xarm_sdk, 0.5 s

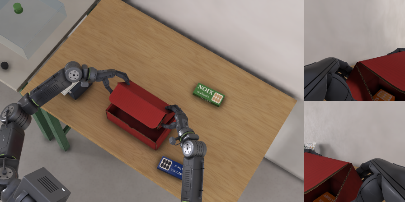R 635 -111 176, -3 77 -63, 91 28 30, 55, tips 12 6 105, 17 74 105, 3 74 105, -10 72 102, -22 71 93. L 639 109 177, -5 -77 -64, -90 32 -30, 56, tips 12 -6 105, 18 -74 105, 3 -74 106, -10 -73 102, -23 -75 92. Base. Camera -5 -433 1905, 35 21 -91, 55 -84 1
right.set_servo_cartesian([634.8, -111.5, 176.4, 154.3, -45.3, 126.2])
right.set_gripper_position(580)
right.move_thumb(11.6, 6.0, 104.8)
right.move_index(17.4, 73.7, 105.5)
right.move_middle(3.3, 73.5, 105.4)
right.move_ring(-10.2, 72.3, 102.5)
right.move_little(-22.5, 70.7, 92.9)
left.set_servo_cartesian([639.3, 108.6, 176.8, -154.5, -44.9, -128.1])
left.set_gripper_position(590)
left.move_thumb(11.8, -5.6, 104.5)
left.move_index(18.0, -74.1, 105.3)
left.move_middle(3.4, -74.3, 105.7)
left.move_ring(-10.4, -73.5, 102.2)
left.move_little(-23.0, -74.9, 91.7)
base.move(0.0, 0.0, 0.0)

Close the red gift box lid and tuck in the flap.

right.set_servo_cartesian([623.0, -143.4, 170.6, 154.9, -44.7, 125.0])
right.set_gripper_position(346)
right.move_thumb(12.9, 18.5, 103.6)
right.move_index(17.6, 63.4, 104.5)
right.move_middle(3.4, 64.1, 104.8)
right.move_ring(-10.7, 71.4, 102.4)
right.move_little(-23.2, 62.6, 91.8)
left.set_servo_cartesian([625.2, 108.9, 156.9, -154.6, -45.1, -128.2])
left.set_gripper_position(572)
left.move_thumb(14.7, -5.5, 104.4)
left.move_index(17.4, -72.6, 105.4)
left.move_middle(3.4, -72.4, 105.1)
left.move_ring(-10.3, -73.4, 102.2)
left.move_little(-23.0, -75.1, 91.4)
base.move(0.1, 0.2, 0.0)
